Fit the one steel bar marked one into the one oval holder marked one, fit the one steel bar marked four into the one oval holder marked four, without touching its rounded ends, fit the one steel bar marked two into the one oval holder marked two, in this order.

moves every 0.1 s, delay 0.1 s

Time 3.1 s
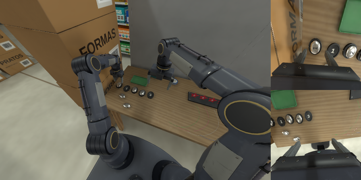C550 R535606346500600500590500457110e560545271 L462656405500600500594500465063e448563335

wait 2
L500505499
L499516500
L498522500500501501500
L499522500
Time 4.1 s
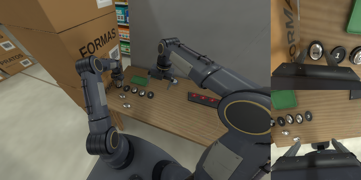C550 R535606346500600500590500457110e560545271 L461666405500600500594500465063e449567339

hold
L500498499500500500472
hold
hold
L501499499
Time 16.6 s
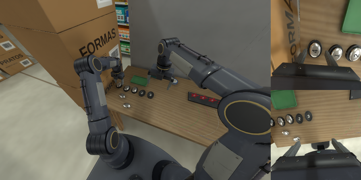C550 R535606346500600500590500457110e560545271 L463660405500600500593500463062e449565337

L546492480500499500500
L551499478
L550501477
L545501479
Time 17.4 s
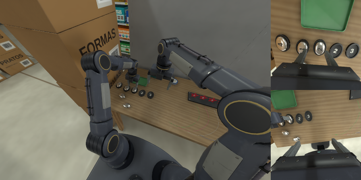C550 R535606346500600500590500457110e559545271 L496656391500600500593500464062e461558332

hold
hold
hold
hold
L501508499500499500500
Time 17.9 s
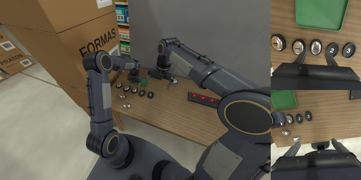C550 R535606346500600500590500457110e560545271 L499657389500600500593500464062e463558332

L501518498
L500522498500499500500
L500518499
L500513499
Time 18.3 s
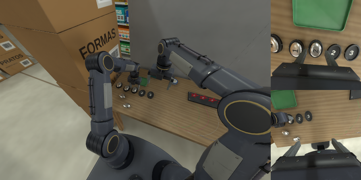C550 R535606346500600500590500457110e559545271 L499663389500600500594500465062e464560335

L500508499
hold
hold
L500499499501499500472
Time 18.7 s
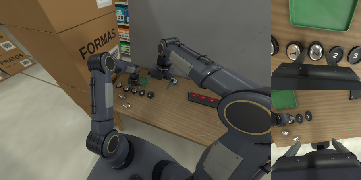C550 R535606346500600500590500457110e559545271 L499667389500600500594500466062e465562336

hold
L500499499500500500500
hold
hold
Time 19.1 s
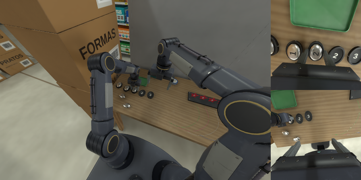C550 R535606346500600500590500457110e559545271 L499667389500600500594500466045e465562336

L501499498
hold
hold
L500499499
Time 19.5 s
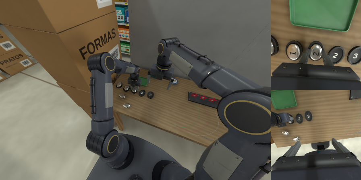C550 R535606346500600500590500457110e559545271 L499667389500600500594500466043e465562336

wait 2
L501490499
L504480497
L512473493500503500500
L521474488500506500500
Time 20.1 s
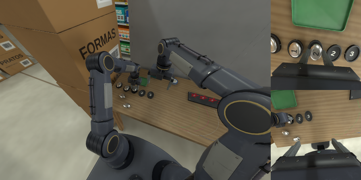C550 R535606346500600500590500457110e560545271 L500662389500600500594500466043e464560334

L530482484500509500500e507495495
L534493482500511501500e510499499
L528500484500510501500
L521500488500507500500
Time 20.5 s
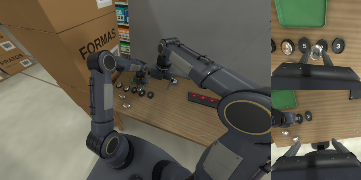C550 R535606346500600500590500457110e559545271 L513656383500600500588500453043e467558332

L511499493500504499500
hold
hold
hold
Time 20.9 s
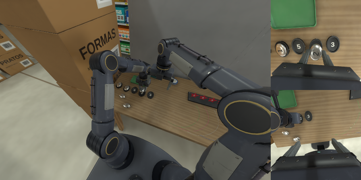C550 R535606346500600500590500457110e559545271 L517656380500600500586500449043e469558332

hold
L500509499
L500519499
L500523499
L500519499
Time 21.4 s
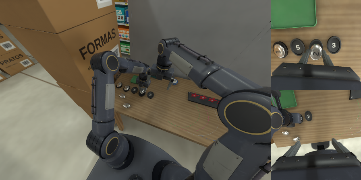C550 R535606346500600500590500457110e559545271 L517660380500600500586500449043e470559333

L500512499
L500506499
hold
hold
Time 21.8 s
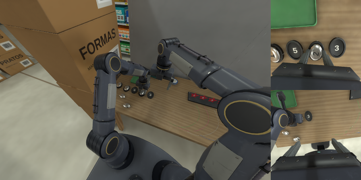C550 R535606346500600500590500457110e559545271 L516667380500600500586500449043e471562335

hold
L501500499500500500519
hold
hold
hold
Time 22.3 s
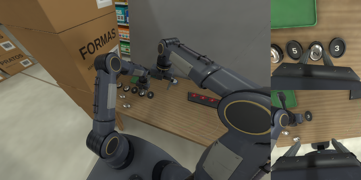C550 R535606346500600500590500457110e559545271 L517667380500600500586500449043e472562336

hold
hold
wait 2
L500489498
L499478498500500500511
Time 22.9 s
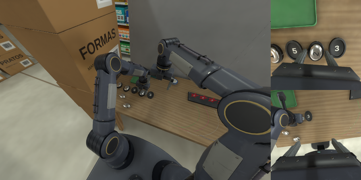C550 R535606346500600500590500457110e559545271 L517667380500600500586500449062e472562336

L494465498
L487459498500500500532
L478456497
L473458496500500501537
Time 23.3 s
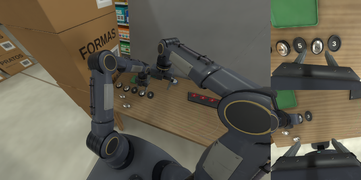C550 R535606346500600500590500457110e559545271 L514654380501600500586499449071e467556330

L475465496
L480472497500500500511
L488483498
L494491498
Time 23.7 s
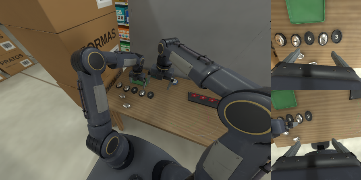C550 R535606346500600500590500457110e560545271 L504639379500600500586500449110e459550322

hold
hold
L500499499
hold
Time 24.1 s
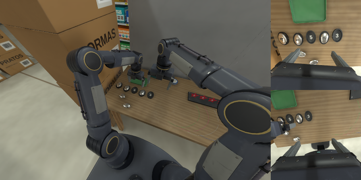C550 R535606346500600500590500457110e559545271 L502637379500600500586500449110e458549321

hold
hold
hold
hold
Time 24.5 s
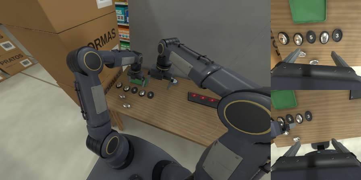C550 R535606346500600500590500457110e559545271 L502637379500600500586500449110e458549321

hold
hold
hold
hold
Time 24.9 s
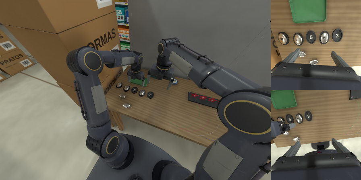C550 R535606346500600500590500457110e559545271 L502637379500600500586500449110e458549321

done
